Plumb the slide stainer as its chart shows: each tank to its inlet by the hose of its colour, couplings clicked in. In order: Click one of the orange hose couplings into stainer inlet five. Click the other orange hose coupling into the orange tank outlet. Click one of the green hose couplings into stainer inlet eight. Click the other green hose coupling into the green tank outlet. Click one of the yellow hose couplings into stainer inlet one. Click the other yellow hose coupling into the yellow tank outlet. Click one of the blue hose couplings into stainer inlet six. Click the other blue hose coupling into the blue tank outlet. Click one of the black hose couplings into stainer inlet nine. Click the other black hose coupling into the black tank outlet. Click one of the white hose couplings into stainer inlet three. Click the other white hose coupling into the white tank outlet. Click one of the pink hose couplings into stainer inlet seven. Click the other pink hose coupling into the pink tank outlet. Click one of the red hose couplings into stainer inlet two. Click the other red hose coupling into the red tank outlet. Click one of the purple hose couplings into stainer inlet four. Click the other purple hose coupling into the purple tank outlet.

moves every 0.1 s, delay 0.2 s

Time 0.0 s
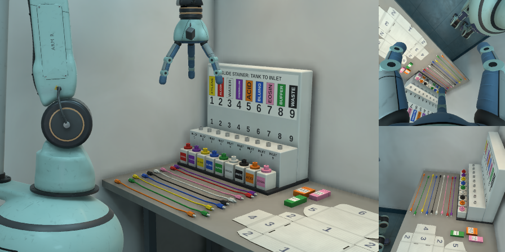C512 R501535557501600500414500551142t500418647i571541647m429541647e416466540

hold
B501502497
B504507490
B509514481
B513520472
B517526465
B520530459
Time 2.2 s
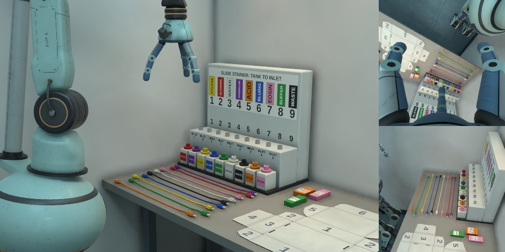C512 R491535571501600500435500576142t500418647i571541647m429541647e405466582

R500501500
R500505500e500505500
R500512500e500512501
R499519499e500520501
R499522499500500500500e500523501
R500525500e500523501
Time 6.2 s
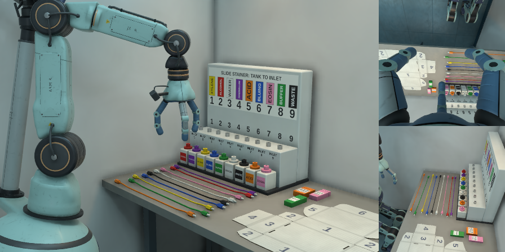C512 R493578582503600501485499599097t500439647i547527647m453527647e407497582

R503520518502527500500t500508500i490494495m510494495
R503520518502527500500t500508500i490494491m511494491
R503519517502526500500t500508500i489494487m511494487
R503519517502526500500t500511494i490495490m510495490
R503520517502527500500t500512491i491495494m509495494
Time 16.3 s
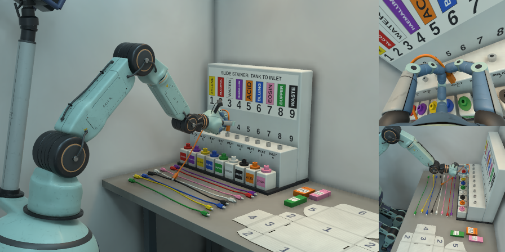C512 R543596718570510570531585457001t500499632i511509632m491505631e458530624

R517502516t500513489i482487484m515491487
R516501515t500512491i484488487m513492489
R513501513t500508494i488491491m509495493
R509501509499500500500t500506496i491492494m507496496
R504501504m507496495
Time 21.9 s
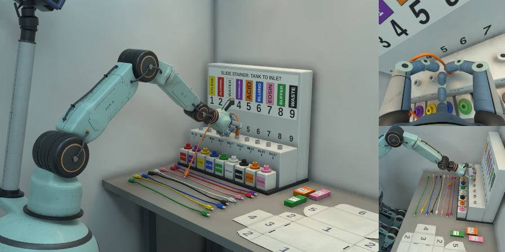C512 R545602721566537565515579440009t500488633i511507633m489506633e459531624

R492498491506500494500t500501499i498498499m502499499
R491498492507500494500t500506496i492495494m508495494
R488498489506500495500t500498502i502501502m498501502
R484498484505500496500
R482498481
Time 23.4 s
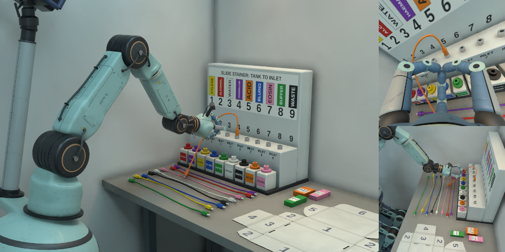C512 R528600704569522569524583449005t500489633i510505633m491505632e452521617

R461507479495496502500t500487500i511507500m488507501
R451513479490493502500
R448520483483490500500
R452526491478487498500m497502500
R464531498476485497500
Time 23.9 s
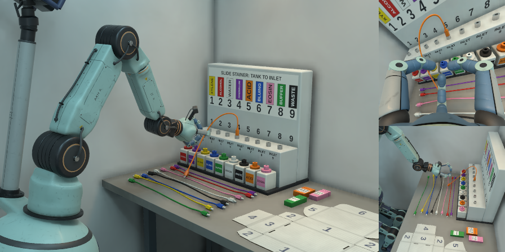C512 R505608694561536571530572438030t500476633i520512633m480511633e444513611

R475534503475484496500
R486535508475482495500
R492536510475481494500
R497533511476481494500
R499528513478480494500
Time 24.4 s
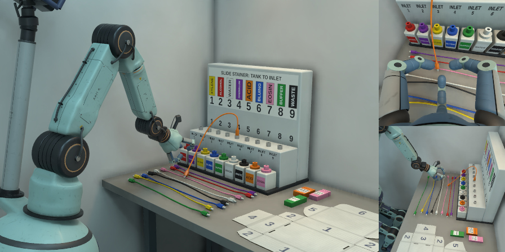C512 R494625697545561565555539426032t500476633i520512633m479512633e444515614

R501523514481481495500
R502519513483483496500
R503517514485483496500
R503514514487483497500
R503511512489485497500
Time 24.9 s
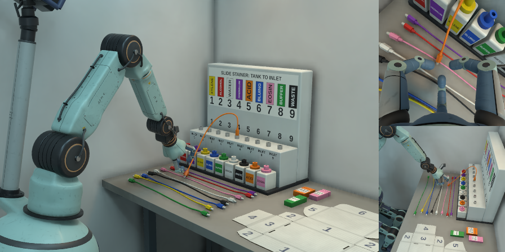C512 R495639704530580553582506444032t500476633i521512633m479512633e448522622

R502508510491488498500
R501505507494492499500
R501503504497494500500
R500502502
hold
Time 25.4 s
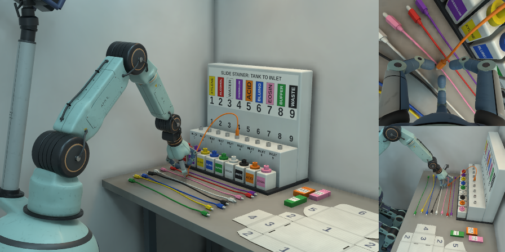C512 R495643708523585547591498458032t500476633i521512633m479512633e451527626

hold
hold
R501500500
R502500501499501500500
R502500501499502500500
R502501501
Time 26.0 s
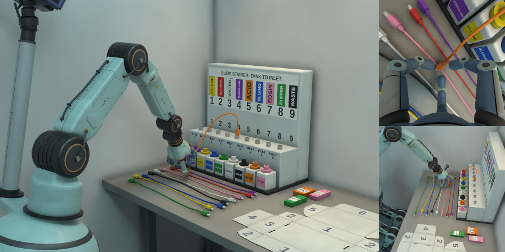C512 R496643709523586546591498458032t500476633i521512633m479512633e451528627

R503501502500502500500
R503500502
R503500502500502500500
R503500502499503500500
R503501503
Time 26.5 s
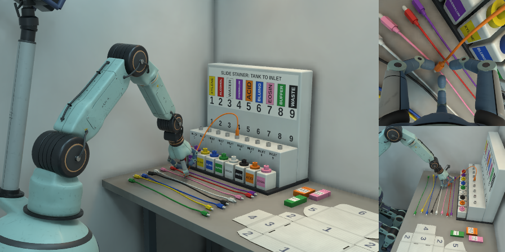C512 R497643709525586545589498455032t500476633i521512633m479512633e451529628

R504502503500502500500
R506503504500502499500
R506504505500502499500t500506500i495497500m506497500
R505506505i491494500m510495500
R504507505t500506500i495497500m505497500
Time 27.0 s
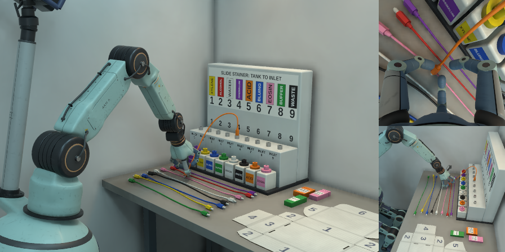C512 R500645711527586543588497452030t500477633i520512633m480511633e452531630

R503506503t500504500i495497499m505497499
Rt500503500i497498499
Rt500503500
Rt500504500i496498500m504497500
Rt500499500i496498500m500499500
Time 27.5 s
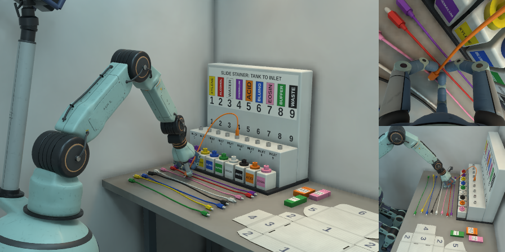C512 R501647713527586543587497452013t500484633i512507632m487507633e453533631

Ri496498500m499500500
Ri495497500
Ri495497500
Ri495497500
Ri495497500
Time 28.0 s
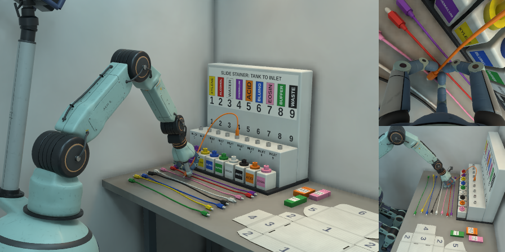C512 R501647713527586543587497452010t500483633i507504633m487507633e453533631

Ri495497499
Rt500503499i497498498m502499499
Rt500506497i494496494m507496496
Rt500509495i491494491m510494493
Rt500506497i494496494m506497497
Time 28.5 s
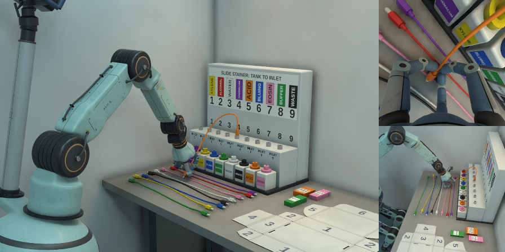C512 R501647713527586543587497452004t500484632i503502633m490505631e453533631

Rt500504498i495497496m503499499
hold
hold
R498492498502500499500t500500501i500499500m503498502
R498482495505500498500
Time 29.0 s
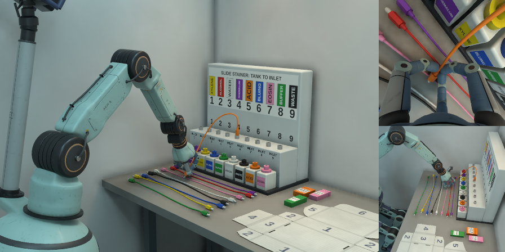C512 R501647713527586543587497452003t500485632i503503633m491505631e453533631

R503469486508502497500
R511463478510504496500t500501499m505497499
R522466471511506495500m506497499
R531475468510508494500
R538479466510509494500m506497499
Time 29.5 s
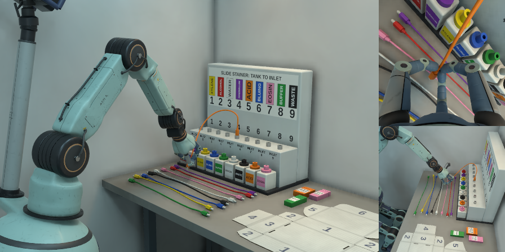C512 R507630702537575555584499445004t500484634i506502634m494504634e450522620

R540481465510509493500t500503499i496499498m503498498
R540482465510510493500t500508495i489495491m509494491
R540482465510510492500t500507499i493498498m505497498
R539482466509509492500t500505497i493497494m506496495
R540481466509509491500t500511493i484493487m514492488
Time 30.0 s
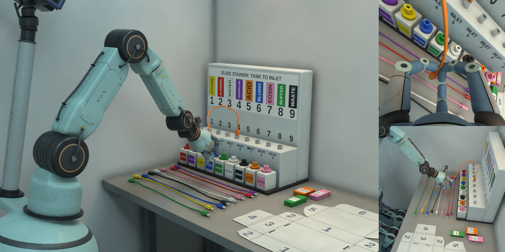C512 R529619683556558560573500432002t500485634i506502635m495503634e453517610

R541483468510509490500t500517486i477488476m522487477
R544485471510509490500t500516488i478488478m521487479
R544492486509506490500t500517487i476488476m523487477
R541499502509503490500t500517487i475488475m524487475
R534505513508501491500
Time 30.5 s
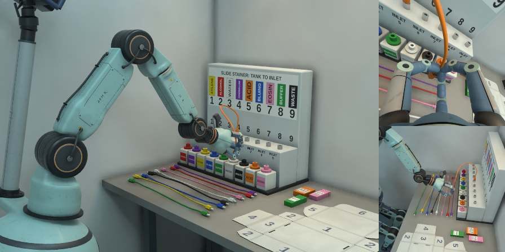C512 R550611670571538559564501423000t500488632i505500633m496501633e460519605

R527508517507500493500
R518507515506500495500
R511504510504500496500
R505502505t500515488i476489477m523488477
Rt500512491i480492483m519491483
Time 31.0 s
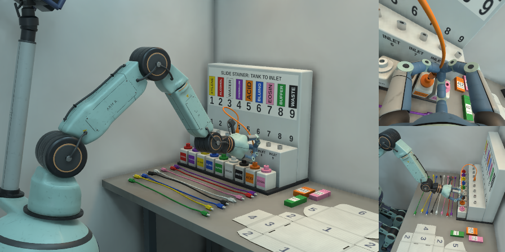C512 R564614677575522563564503423000t500488632i505500633m496501632e470532611

Rt500508495i485494489m514493489
Ri486495490m513494490
Ri485494489
R501501500496500503500t500509494m514493489
R501502501492500506500
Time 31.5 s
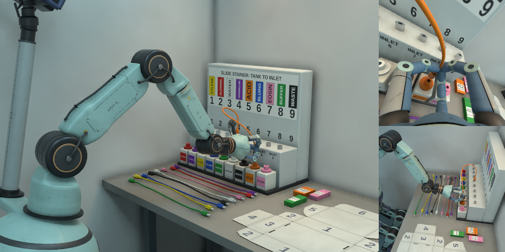C512 R564614677575523562564502423000t500488633i505500634m496501633e471532611

R501503501492500506500
R501504501494500505500i484494488
R502506501
R502505501
R502505500
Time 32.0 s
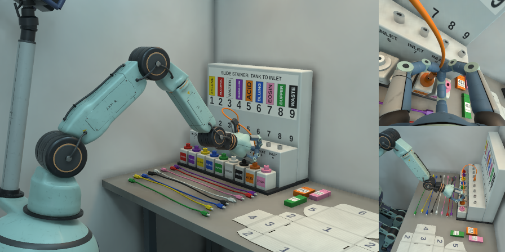C512 R565616678572535560564500423000t500488633i505500634m496501633e469530610

R501505500
R500507500
R499509500t500511492i482493485m517492486
R499509499t500513491i480491482m519490483
Rt500515489i478490479m521489480
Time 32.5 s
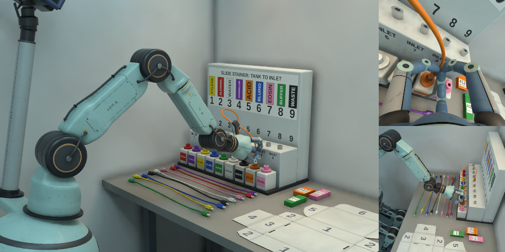C512 R565618678573534560564500423000t500488633i505500634m496501633e471532611

Rt500516487i476489476m523488477
Rt500518486i474488473m525487474
Rt500518485i474488471m525487472
R499507500i474488472
R499508500
R499511500
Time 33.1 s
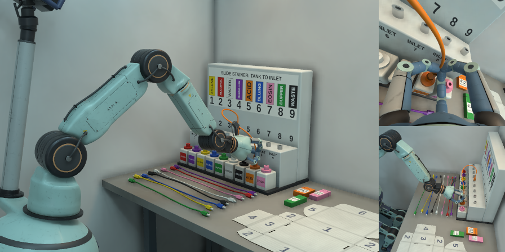C512 R565618678573534560564500423000t500488632i505500633m496501633e471532611

R499515500
R499520500m525487473
R500524499
R500522499
hold
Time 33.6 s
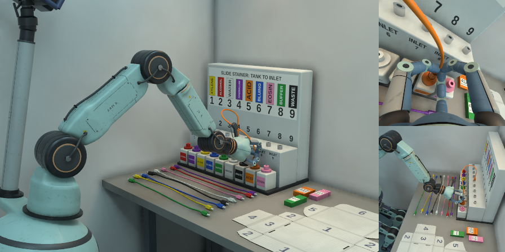C512 R565620678573533560564500423000t500489631i505500633m496501632e472534612

hold
R499512500
R499504500
R499499500
R499496500
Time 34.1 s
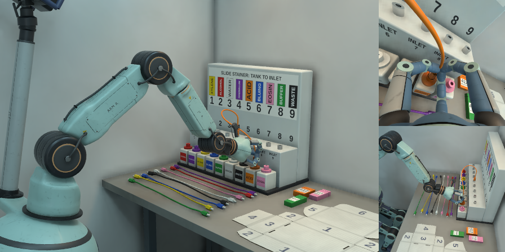C512 R565620678572535560563501423000t500489632i505500633m496501633e471533611

hold
R500497500
hold
hold
R499501499
R499505499i474488473
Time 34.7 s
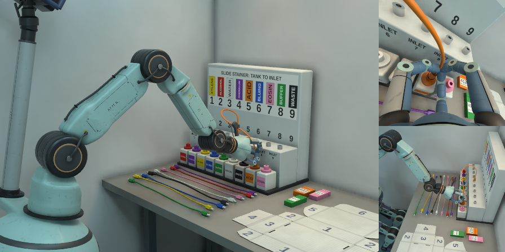C512 R565619678572535559564500423000t500489632i505500633m496501633e470532611

Rt500513490i481492481m518491481
R500503500t500503497i496501494m502500494
R500501500t500495500i508508499m491507499
R499498499t500494501i510508500m489507500
R499497499t500494502i511507501m489506502
